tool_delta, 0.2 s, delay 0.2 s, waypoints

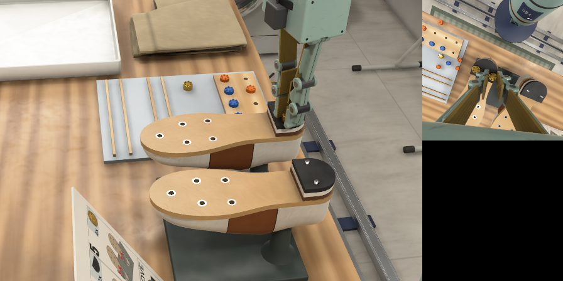R 164 663 937, 0 100 0, 44 0 -90, 21. Base. Camera 1737, 3 62 79, 100 -5 0

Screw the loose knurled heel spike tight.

R500500500500500500512 B500501500
